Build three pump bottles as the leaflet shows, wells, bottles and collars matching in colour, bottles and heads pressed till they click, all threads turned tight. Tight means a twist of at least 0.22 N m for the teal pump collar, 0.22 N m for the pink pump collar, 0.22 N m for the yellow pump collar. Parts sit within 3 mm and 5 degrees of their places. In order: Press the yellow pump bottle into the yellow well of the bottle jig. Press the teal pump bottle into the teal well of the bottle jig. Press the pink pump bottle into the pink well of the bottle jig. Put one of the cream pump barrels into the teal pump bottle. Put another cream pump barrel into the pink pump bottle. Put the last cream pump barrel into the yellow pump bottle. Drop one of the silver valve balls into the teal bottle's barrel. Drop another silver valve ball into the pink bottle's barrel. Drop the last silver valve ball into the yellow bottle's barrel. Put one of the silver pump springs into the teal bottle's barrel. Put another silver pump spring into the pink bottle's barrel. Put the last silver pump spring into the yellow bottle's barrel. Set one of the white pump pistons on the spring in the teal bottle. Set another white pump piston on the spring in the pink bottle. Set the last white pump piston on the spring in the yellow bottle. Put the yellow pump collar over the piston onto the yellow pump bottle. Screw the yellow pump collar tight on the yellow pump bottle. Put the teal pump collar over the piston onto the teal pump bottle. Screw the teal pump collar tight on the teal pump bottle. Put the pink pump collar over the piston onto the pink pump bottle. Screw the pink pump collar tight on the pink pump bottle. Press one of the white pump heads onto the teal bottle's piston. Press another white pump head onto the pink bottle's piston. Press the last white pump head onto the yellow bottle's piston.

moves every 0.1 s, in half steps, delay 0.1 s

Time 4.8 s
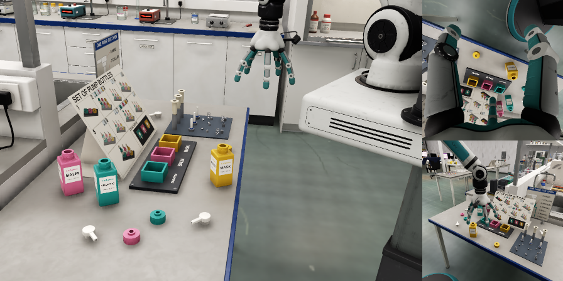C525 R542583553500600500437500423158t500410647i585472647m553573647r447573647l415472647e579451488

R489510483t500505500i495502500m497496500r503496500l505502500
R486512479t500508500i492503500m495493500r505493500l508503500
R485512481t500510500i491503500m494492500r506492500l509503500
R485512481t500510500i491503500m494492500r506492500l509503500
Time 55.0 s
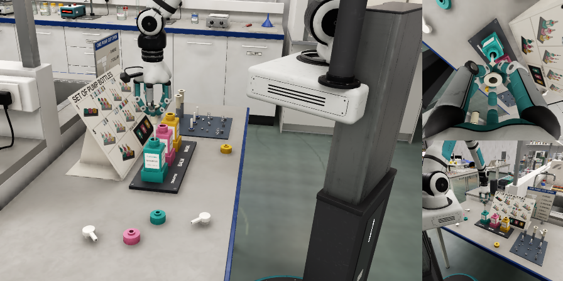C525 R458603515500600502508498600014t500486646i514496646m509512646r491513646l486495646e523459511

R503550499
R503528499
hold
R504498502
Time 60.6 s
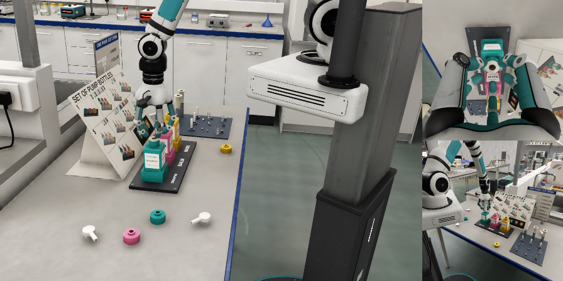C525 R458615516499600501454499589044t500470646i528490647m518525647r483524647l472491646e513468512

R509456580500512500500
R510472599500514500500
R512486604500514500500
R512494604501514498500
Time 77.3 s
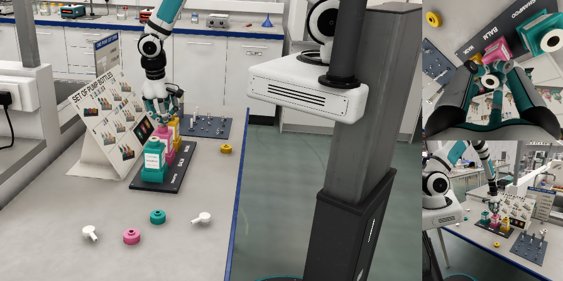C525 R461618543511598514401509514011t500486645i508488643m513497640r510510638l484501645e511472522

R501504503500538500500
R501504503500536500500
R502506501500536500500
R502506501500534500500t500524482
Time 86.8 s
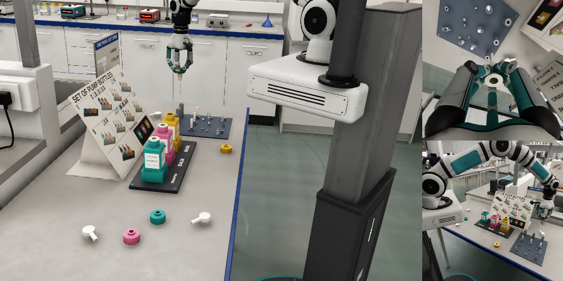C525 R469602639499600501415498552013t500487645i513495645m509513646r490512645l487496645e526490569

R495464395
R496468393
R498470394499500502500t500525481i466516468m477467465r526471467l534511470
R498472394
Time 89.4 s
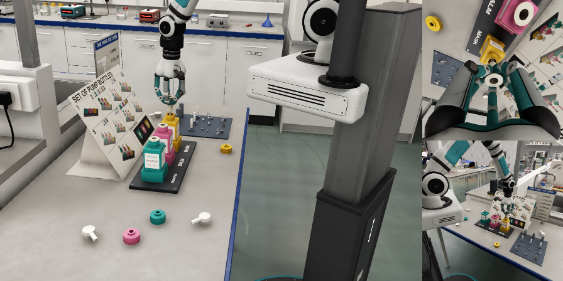C525 R465612570497600501415497552013t500487645i514495645m509513646r491512645l488496645e521468539

hold
hold
R504512500501500503500
R505524498
R504524500r527471466l532510473
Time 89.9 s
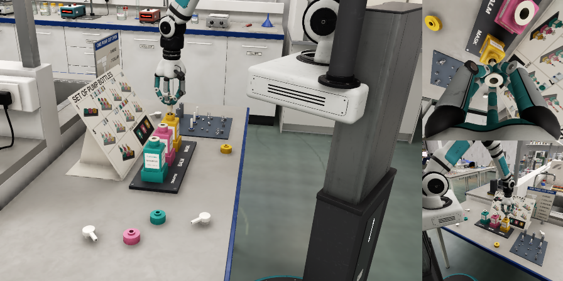C525 R465612571497600501415496552013t500487645i514495645m509513646r491512645l488496645e521468539

R502518501499498502500
R502510501499484502500
R504506500500470500500
R504504500502464501500
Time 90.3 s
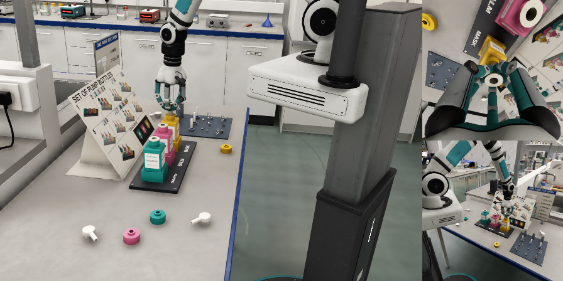C525 R465617571495600501412496548013t500487645i514495645m509513646r491512645l487496645e519471541

R503504499500464500500t500523484r527472466l532510474
R502504501500464500500
R504506502500464500500
R502506501500464500500i466518468l531511474
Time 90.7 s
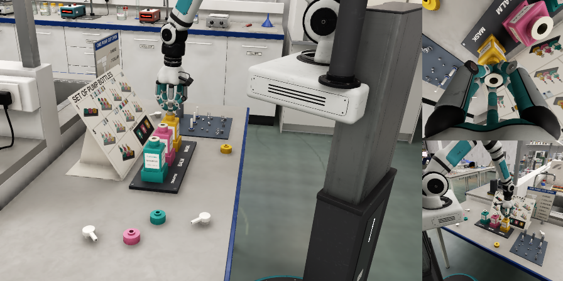C525 R465618571495600500403495522013t500487645i514495645m509513646r491513645l488495645e519471541

R502506501500466500500i466518466r525469465l531513473
R502500501500478500500
Ri466519467m478466463r522467466
hold
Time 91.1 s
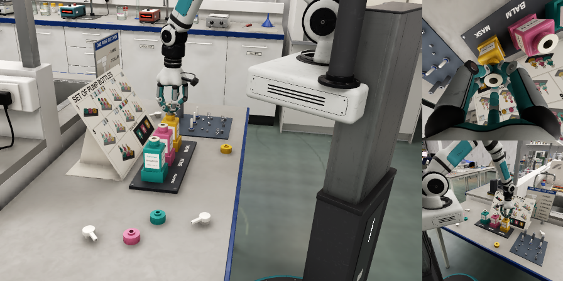C525 R465619571495600499400495500014t500487645i513496645m509513645r495515645l487496645e518472542

hold
R503506499i467519468r521467467
R503514499t500518489i472512477m482472475r517473477l525510482
R502512501t500506497i490506494m493489493r507490494l509504495
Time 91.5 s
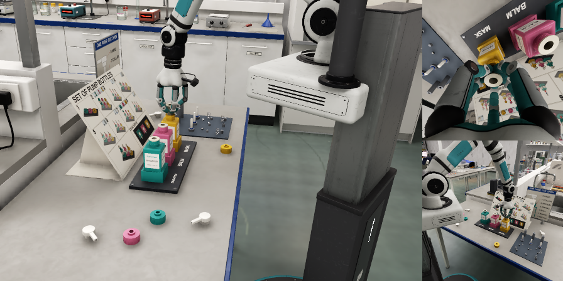C525 R465620571495600499400495499014t500487645i513496645m509513645r495515645l487496645e518473542

Rt500500499i500501500m500500501r501500500l501500500
Rt500500499i501501500m500501500r500501500l500500499
Rt500500499m500500499l499500499
R504498500t500499500i500500499m500500499r500500499
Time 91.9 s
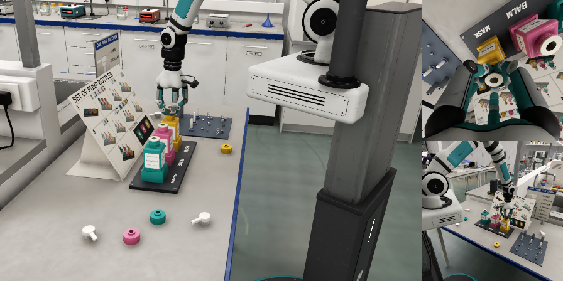C525 R465621571495600499400495499018t500485645i515495646m510515647r493517646l486495646e517474542

Rt500497500i502500499m501501499r499501499l497499500
Rt500492500i507498499m504505499r495504499l492498500
Rt500489501i512497500m507508500r490508500l489496501
Rt500489501i511497501m507508501l489497501
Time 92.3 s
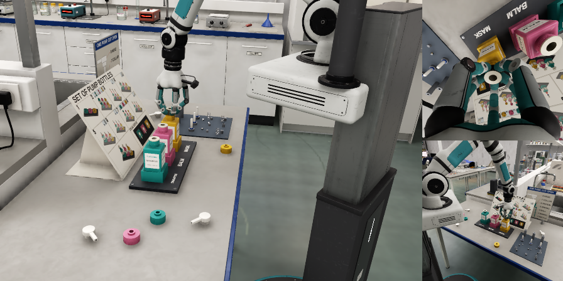C525 R465621571495600499400495499026t500480645i519494645m512518645r491519645l481494646e517473543

Rm504505501r494504501
Ri503499501
hold
Rt500499500
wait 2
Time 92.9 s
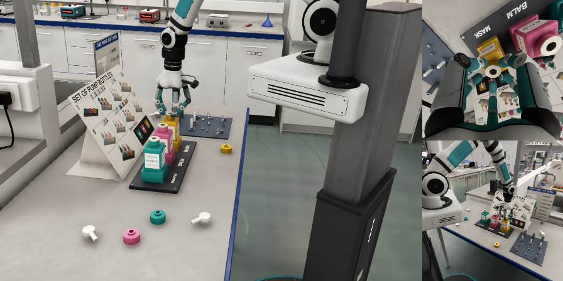C525 R465621571495600499400495499044t500470646i528491646m517524647r483524646l472491647e517473542

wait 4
R502494501
R504482500
R504472500
R504468500
R504470500
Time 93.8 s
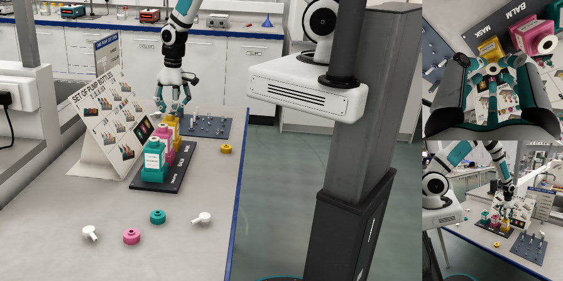C525 R465619571495600499400495499044t500470646i528491646m517524647r483524646l471491647e519471542

R504482500
hold
hold
Ri501499500l499499500
Rt500491503i512496504m505507503r494507503l488496503
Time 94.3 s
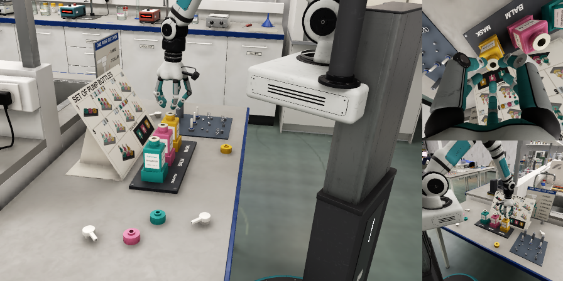C525 R466614571495600499400495499044t500470646i528491646m517524647r483524646l471491647e521469541

Rt500473506i538488505m517523506r483522506l462488505
Rt500453503i563480495m527537503r472538503l437479495
Rt500453498i562480486m529540497r471539498l433478482
Rt500469495i542486484m520528494r480528494l459486484
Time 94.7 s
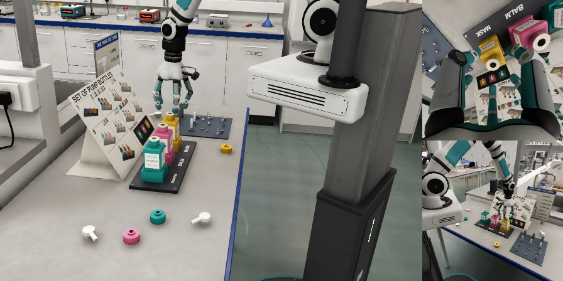C525 R466614571495600499400495499079t500451652i552483652m528538652r472538651l448483652e521469541

Rt500484495i520493488l482494489
Ri510497492l490497492
Rm502502499l491497492
Rt500500499i506498495r499501500l493498494
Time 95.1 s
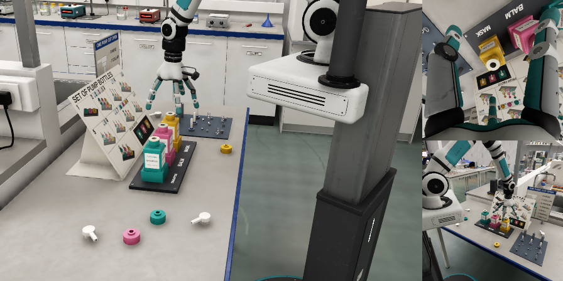C525 R466614571495600499400495499158t500411647i604466637m552571647r448571647l396466636e521469541

R504498502500504500500t500506500i509497492m499499500r501498500
R510500510500520500500t500509500m497496500r504495500
R519502519500536500500t500511500i505498495m495493500r505492500
R522502523500542500500t500510500m494492500r506492500
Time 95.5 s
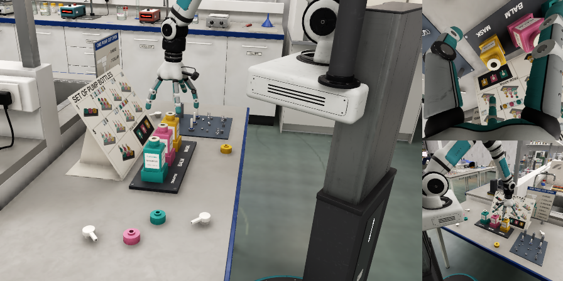C525 R466614571495600499400495502158t500413646i609465633m552572647r448571647l387463629e521469541

R522500523500544500500t500508500m494492500r506492500
R522500523500546500500t500506500m494492500r506492500
R521502525501544498500t500504500m494491500r506491500
R521502525499544497500t500505500m494491500r507491500
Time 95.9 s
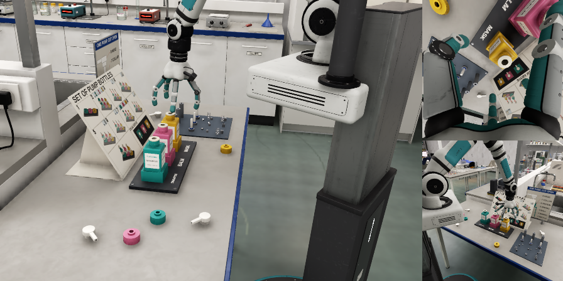C525 R471615577496600501408496539132t500427647i610464632m544560647r457560647l387463629e523469543

R520502522498544499500t500506500m494491500r507491500
R522502523500544500500t500507500m493491500r507491500
R522502523500544500500t500508500m493491500r507491500
R522500523500544500500t500508500m493491500r507491500
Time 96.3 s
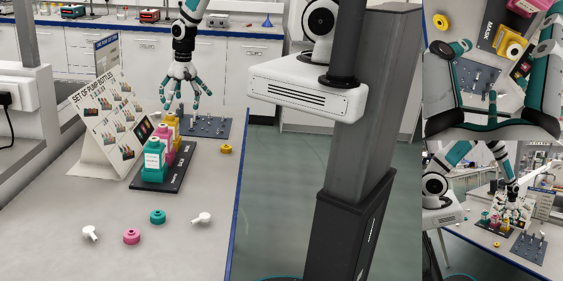C525 R475616582497600501426497568109t500434647i610464632m536549647r465549647l387463629e524470546

R522500523500544500500t500508500m493491500r507490500
R522502523500544500500t500508500m493491498r507490497
R522502523498544499500t500508500m493491494r507490493
R520502522498544499500t500509500m493491491r506491490
